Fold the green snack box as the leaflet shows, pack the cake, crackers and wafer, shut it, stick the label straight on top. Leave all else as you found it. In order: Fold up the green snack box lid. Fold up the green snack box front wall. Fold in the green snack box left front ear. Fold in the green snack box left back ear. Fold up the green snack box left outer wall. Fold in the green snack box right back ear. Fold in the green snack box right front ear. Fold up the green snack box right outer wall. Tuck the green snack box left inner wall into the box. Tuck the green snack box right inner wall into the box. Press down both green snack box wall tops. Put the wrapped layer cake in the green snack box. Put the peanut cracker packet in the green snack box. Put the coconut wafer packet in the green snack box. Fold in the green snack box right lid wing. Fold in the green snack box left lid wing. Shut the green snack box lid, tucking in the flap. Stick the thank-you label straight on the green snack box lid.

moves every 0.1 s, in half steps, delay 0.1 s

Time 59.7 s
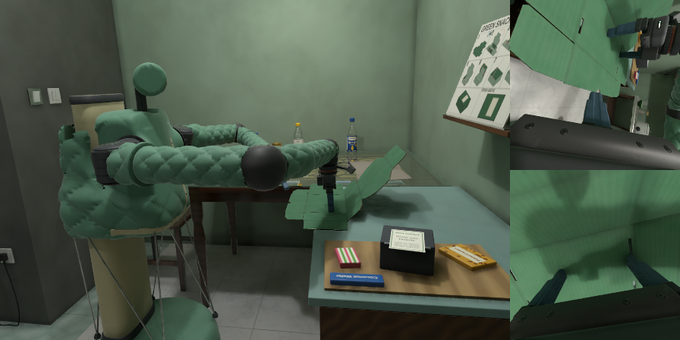C513 R569612571506600499479500402109e501545463 L531603608531555422487421440000e473560769

hold
Le507490495
hold
hold
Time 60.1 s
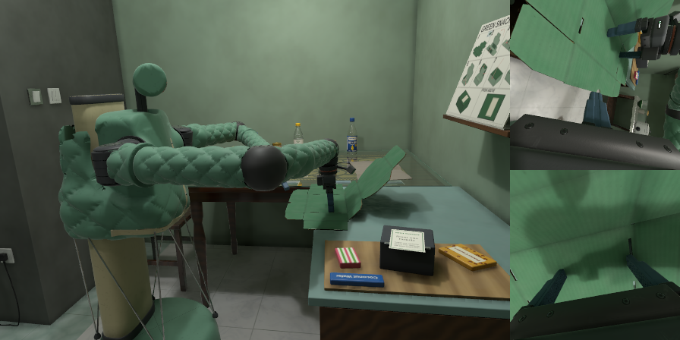C513 R569612571506600499479500402109e501545463 L531604608531555422487421440000e474556769

hold
hold
L493524482501498496500
L488552467503496495500
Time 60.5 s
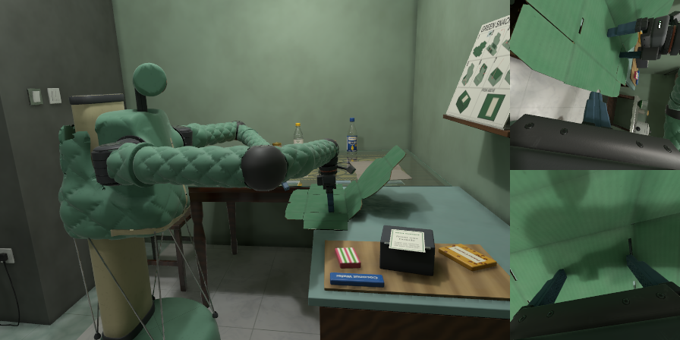C513 R569612571506600499479500402109e501545463 L531604608532555422487421439000e474556769

L486562460503494495500
L490556461503494495500
L506544460501496496500
L522526462500498498500
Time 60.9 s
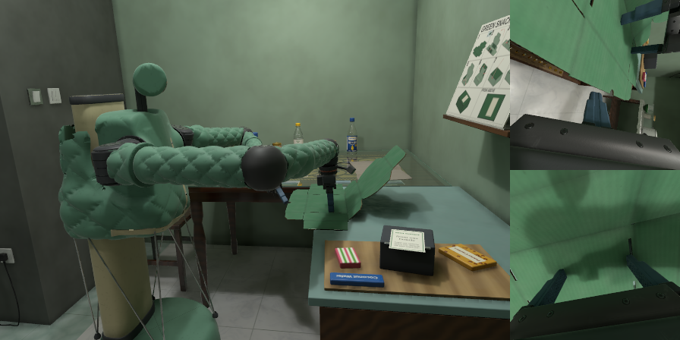C513 R569612571506600499479500402109e501545463 L529617599536555425486423437000e483565763

L515484475500498498500e533496478
L504442493e511472496
L509422498e506462501
L519426496502502500500e511464498
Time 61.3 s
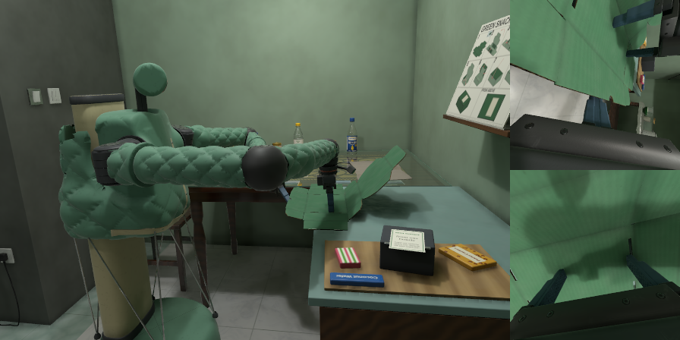C513 R569612571506600499479500402109e502545463 L532612596538555425487423437000e489565759

L537438497504506503500e514464493
L551450500503508507500e516458491
L565464503504510509500
L571480504505512507500
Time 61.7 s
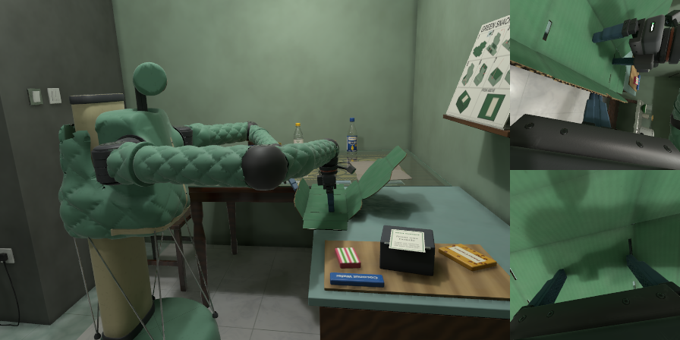C513 R569612571506600499478500402109e502545463 L541600595532558425486424436000e492557757

L575498505505512507500
L567516503504508509500
L557528499503504505500
L544536497
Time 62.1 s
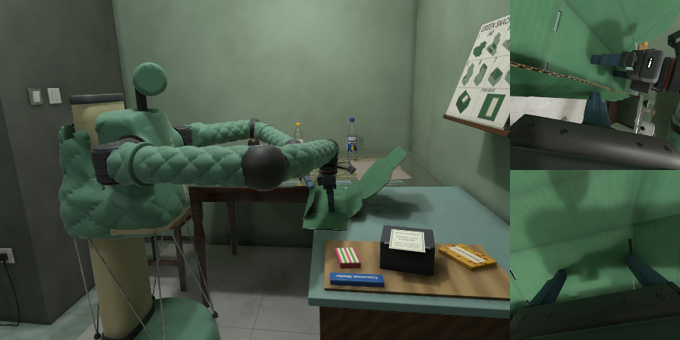C513 R569612571507600499478500402109e502545463 L556601595522562425486426435000e497552753

L527532495
L518524502
L497502516e493496507
L475478534502496500500e468488528
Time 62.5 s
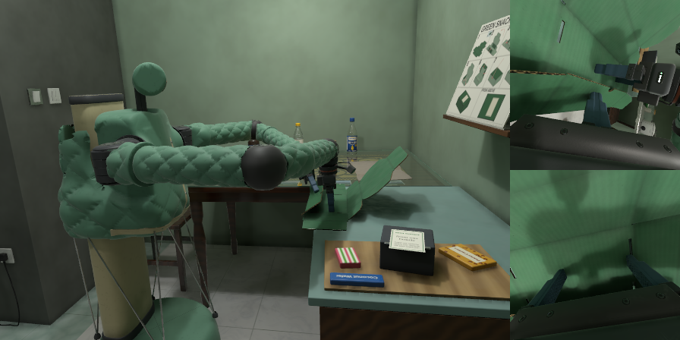C513 R569612571507600498478500402109e502545463 L560604595521561424484425436000e499555751

L457474550501492496500e444494546
L447482561499490494500e430498551
L454502564497490493500e427502550
L468518567499492496500
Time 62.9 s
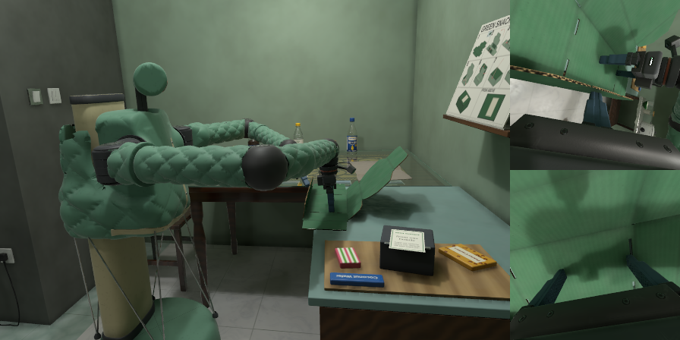C513 R569612571507600499478500402109e502545463 L551600606527560424486425436000e488553760

L487520567505504503500
L502514562512516513500
L510510561513520517500
L513506556513520517500
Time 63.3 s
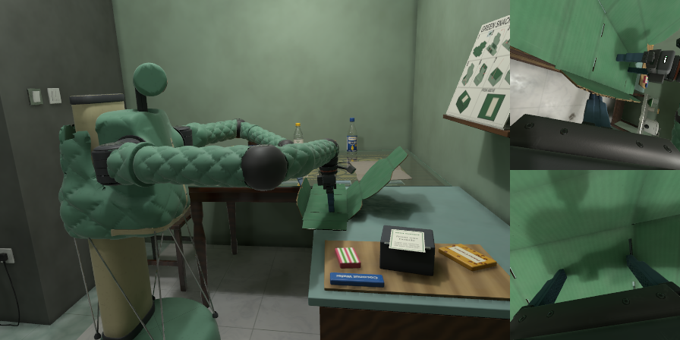C513 R569612571507600498478500402109e501545463 L549604621520564426486427433000e475553768

L531498529508512510500
L552490494501506504500
L557490471497506505500
L551490457496510511500e575502454
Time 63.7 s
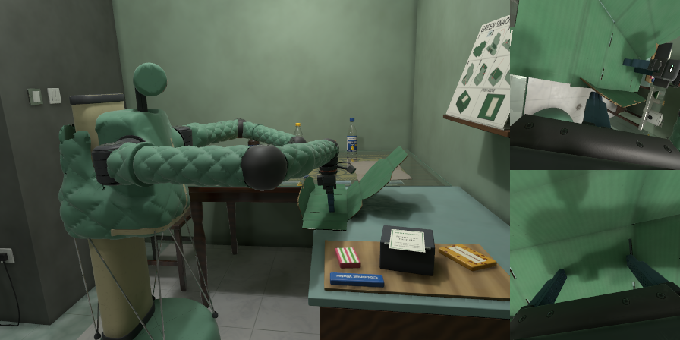C513 R569612571507600498478500402109e501545463 L558604625509568427485429432000e477553767

L534492444493512513500e575502450
L519492435491514514500
L499498433495516515500
L482500437502516513500
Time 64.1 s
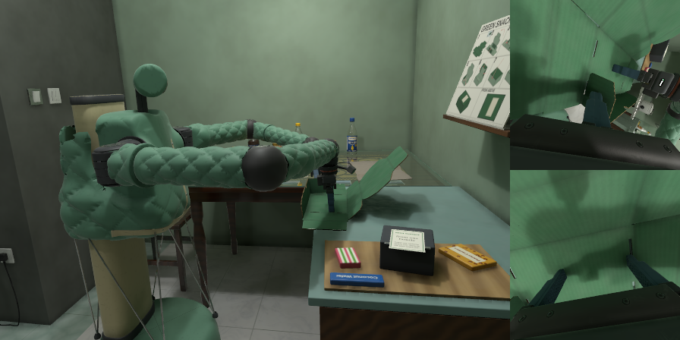C513 R569612571506600498478500402109e501545463 L564603613494564423486424437000e492553757

L468502447502512509500
L459504459501508506500
L462504474
L477500491
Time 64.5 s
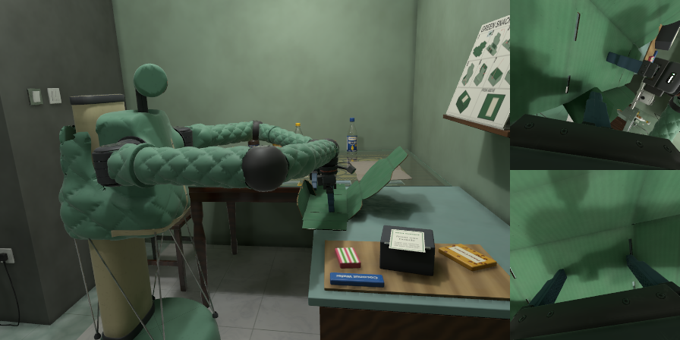C513 R569612571507600498478500402109e501545463 L558604603484564425486423437000e500555751

L509496524501496496500e490496508
L541492557500490492500e476496520
L550492577500486490500e461496533
L546496583500486490500
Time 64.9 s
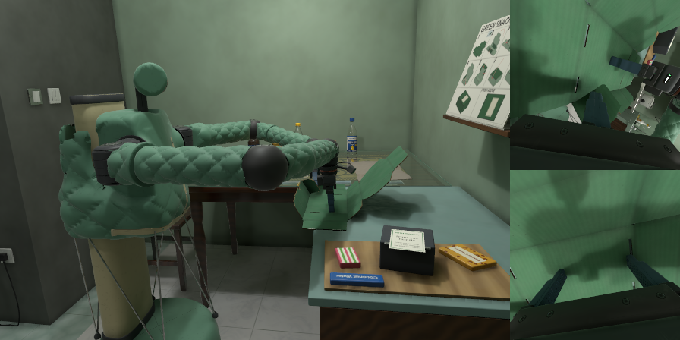C513 R569612571507600498478500402109e502545463 L562604610490565424486424437000e497554753

L556498568501494494500
L569502553504502499500
L582504547505504503500
L581504541507506506500e541500468
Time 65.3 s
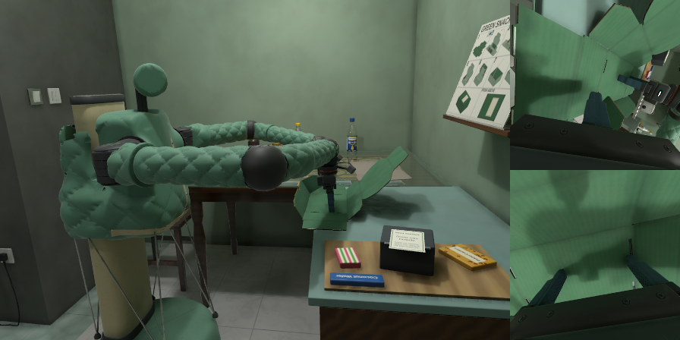C513 R569612571507600498478500402109e501545463 L576604625494566425486425435000e492554757

L583502525507506504500
L590500510505504503500
L592502500505504503500
L589502492506504501500e574504427
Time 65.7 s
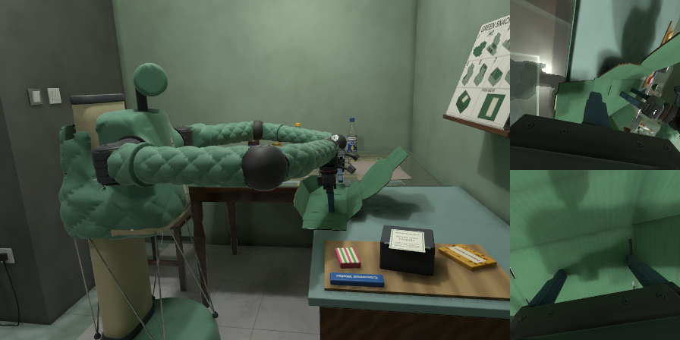C513 R569612571507600498478500402109e501545463 L595605630488569428486427433000e501555750

L577502473506504501500e570504424
L562502453504504503500e569506420
L528504430e554506433
L494502421
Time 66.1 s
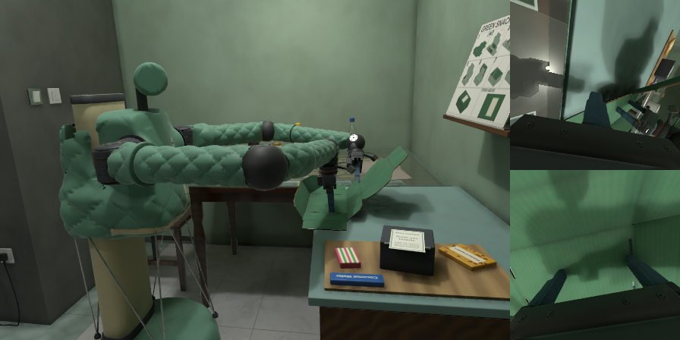C513 R569612571506600499478500402109e501544463 L611607621484570431485429431000e517555733

L460490455
L439476498
L430470512
Re503518505 L429470500496500501500e473494531
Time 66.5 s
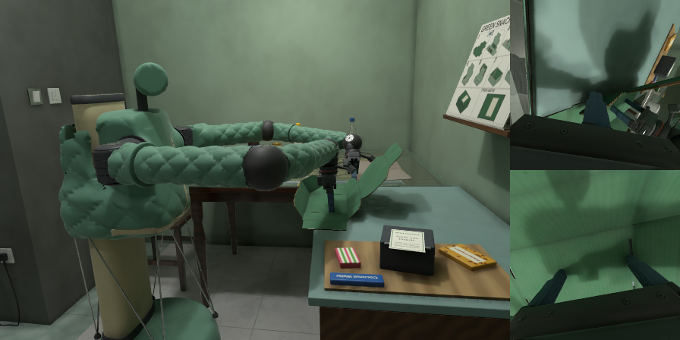C513 R569612571507600498478500402109e502544463 L602604617485570431485429431000e515554735

L436472475491500502500e487498516
L444476454489500502500e497504504
Re503514505 L457488438491502502500
L473498431493502503500
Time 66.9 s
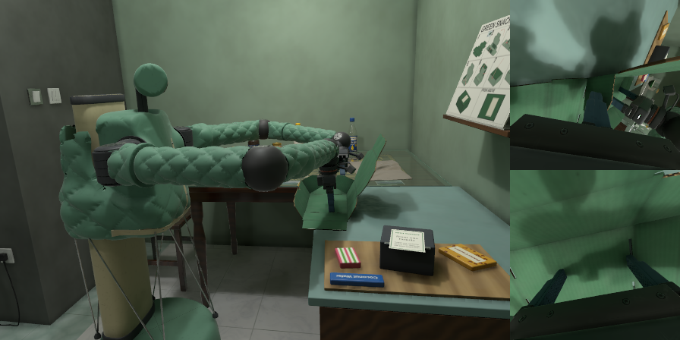C513 R569612571507600499478500402109e501545463 L589600610485566427486425435000e510553741

L488512430
L499526443
L504524460
L504514478
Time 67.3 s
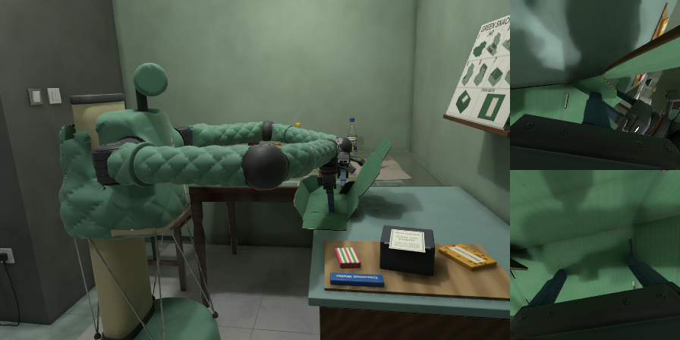C513 R569612571506600499478500402109e502544463 L588604596483564425486423437000e516555734

L502494521
L500472559
L506470581e470494535
L509482575502500498500
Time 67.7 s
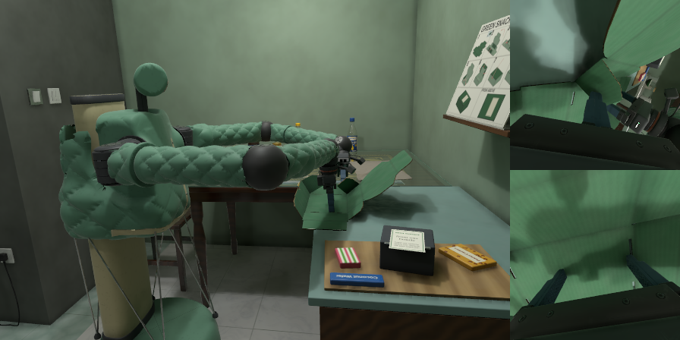C513 R569612571507600498478500402109e501544463 L589601607483564425486423437000e511554739

L507490544
L503496515
hold
hold
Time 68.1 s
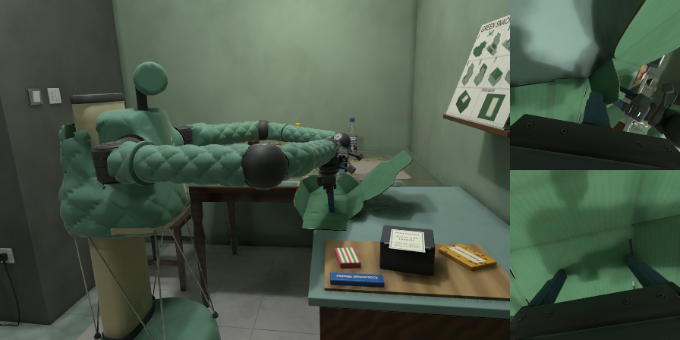C513 R569612571507600499478500402109e501544463 L590600613484565426486424437000e509554742

hold
hold
L482500511509496487500
L465504520517492475500
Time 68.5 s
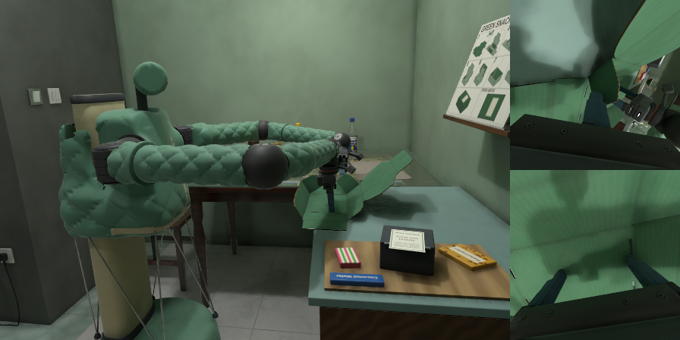C513 R569612571506600499478500402109e501544463 L590600613485566426485425436000e509554742

L458502524520490469500
L460502525520490471500
L460502525520490471500
Re505516507 L460502525520490469500e466480528
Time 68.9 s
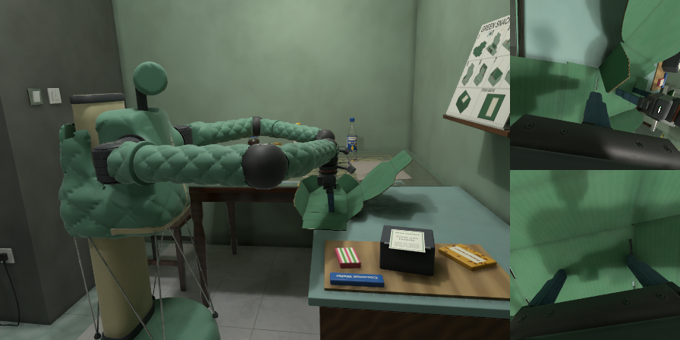C513 R569612571507600498478500402109e501544463 L582601618506577437475440424000e500549750

L460500525520490469500e469480524
L460500525520490469500
L460500525520490471500
L460504525520490471500
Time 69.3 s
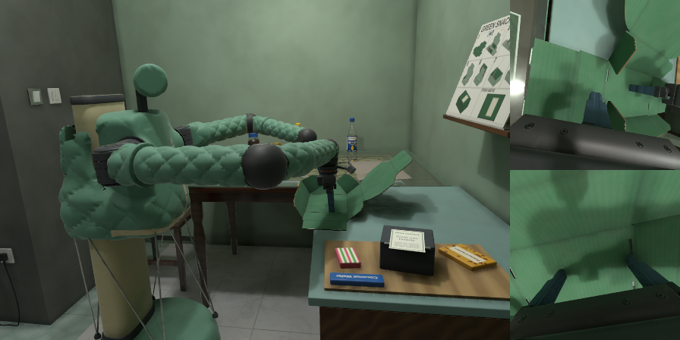C513 R569612571507600499478500402109e501544463 L573602624529582450470458414000e492545757

L462504519520490471500
L459506512520490471500
L458510508520490469500
L457512501520490469500
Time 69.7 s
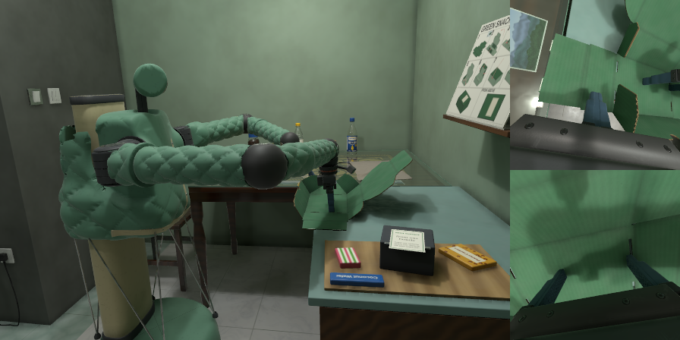C513 R569612571507600498478500402109e501544463 L565604628550579465470478407000e486546761

L455514499520490469500
L460516498520492471500
L466534497515492477500e528518481
L483552494509494484500e529520475
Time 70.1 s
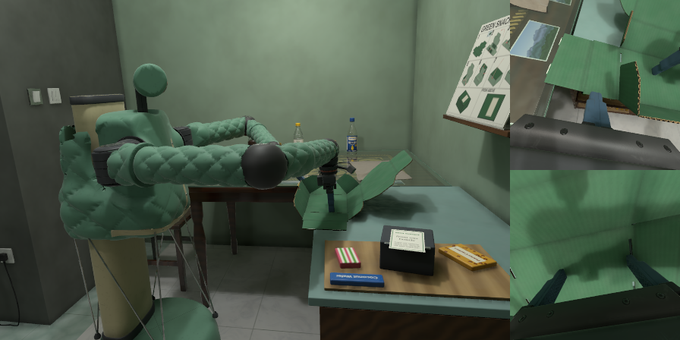C513 R569612571507600498478500402109e501544463 L556608628569570480474499404000e488549760

L519560487
L548552485
L538508493498500502500
L513468505491500504500
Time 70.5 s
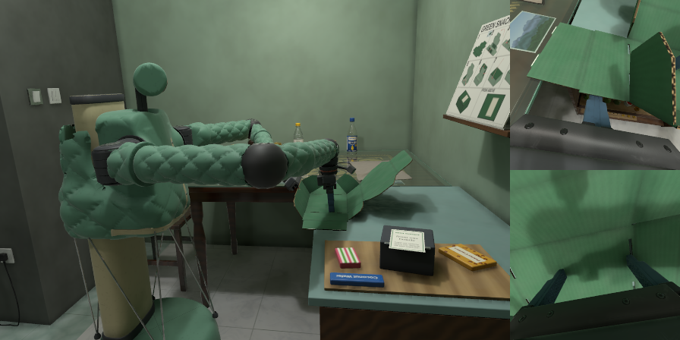C513 R569612571506600499478500402109e502543463 L561619626572567484476503403000e495553755

L502450509480500506500
L501454506474500509500
L500452498472500509500
L498450489474500509500e478488516
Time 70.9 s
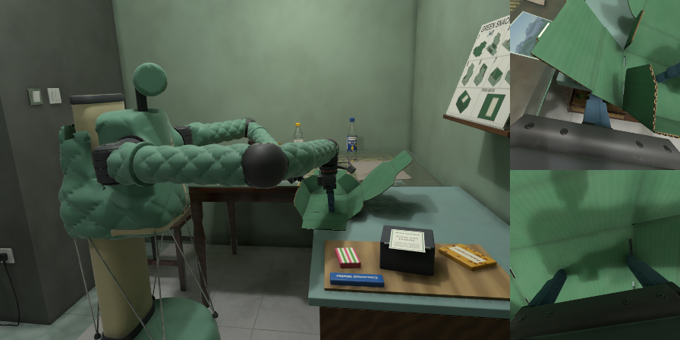C513 R569612571507600499477500403109e501543463 L562611627568568474476487404000e489552759

Re503522505 L495448476480500508500e497484505
L493450466485500505500e512486492
L490460461489500502500
L491470464494500501500
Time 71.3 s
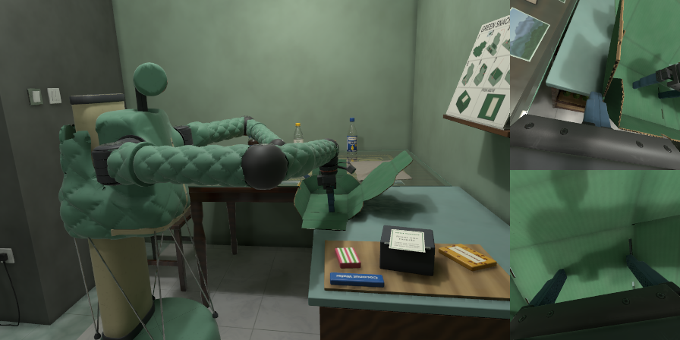C513 R569612571507600498478500403109e501544463 L560601621565567464477472407000e488548760

L491478472
L493488484
L499506516
L500520549
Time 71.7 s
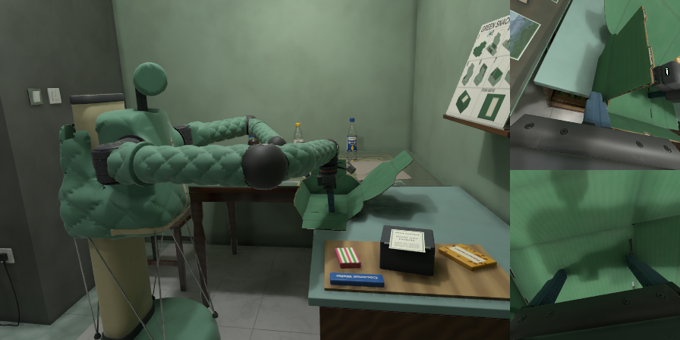C513 R569612571507600499478500402109e502544463 L560599618565567463477471407000e491548758

L471512551
L443490527502502502500
Re503516507 L455456489508502512500e509474494
R495510495502500500495 L482432456516504524516
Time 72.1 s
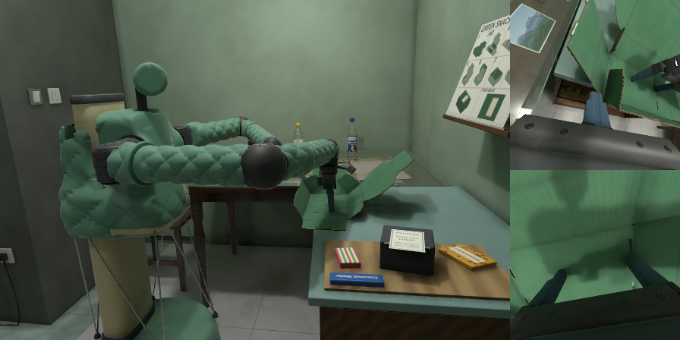C513 R569612571507600498478500402109e501544463 L553600627564568463477471407000e480550765

R495478487502502500500 L501428433523506529500
R491446474506506499460 L512440423522506531540
R487440453517504495460 L525462419523504529540
R482460427528500493460e439522408 L536478415521504529540
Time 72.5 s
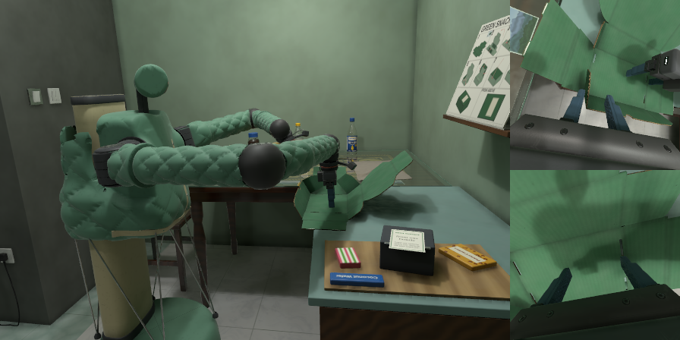C513 R568605565508600504476506403069e496543455 L555586610544586475479482404057e503535746

R481480412534500495460e423538397 L540492412521506529540e563468433
R484486409536500495460e418546402 L544500415521506529533e592474378
R492496411534498495460e419556414 L545520428525504529500
R502494411534498495473e423550427 L545534440521504527500
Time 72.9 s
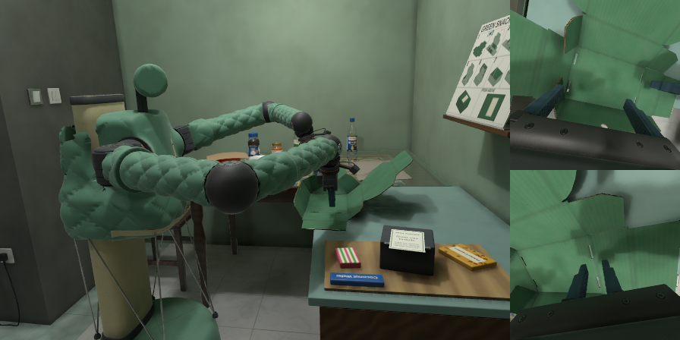C513 R565602548511596526477528407016e482549437 L564586594525596486478491403110e518529728

R511506415534498495500e427558438 L538566465517504526500
R528506422534498495500 L531578480514504521500
R551510439534500495500 L518584489510502512500
R571514459534500495500 L507584497
